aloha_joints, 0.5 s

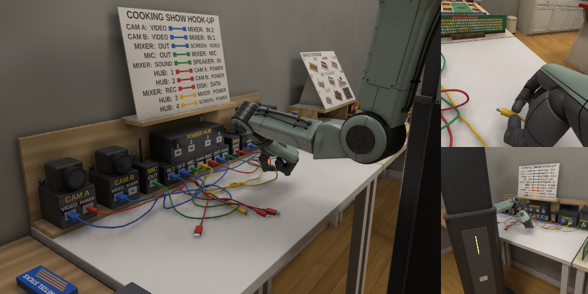R joints 69 2 93 -43 -95 131, 82 -457 37, -8 -45 -89, -97 24 -4, 0, tips 22 43 129, 25 66 131, 8 54 76, -14 52 68. Torso joints 760. Base. Camera 624 500 426, -33 -90 -27, -94 35 -1
[1.200, 0.032, 1.614, -0.747, -1.663, 2.290, 0.00, 0.022, 0.043, 0.129, 0.025, 0.066, 0.131, 0.008, 0.054, 0.076, -0.014, 0.052, 0.068, 0.760, 0.000, 0.000, 0.000]

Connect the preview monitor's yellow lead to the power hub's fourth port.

[1.232, 0.034, 1.769, -0.667, -1.459, 1.805, 0.00, 0.025, 0.060, 0.120, 0.029, 0.049, 0.120, 0.008, 0.053, 0.076, -0.014, 0.052, 0.068, 0.760, 0.000, 0.000, 0.000]
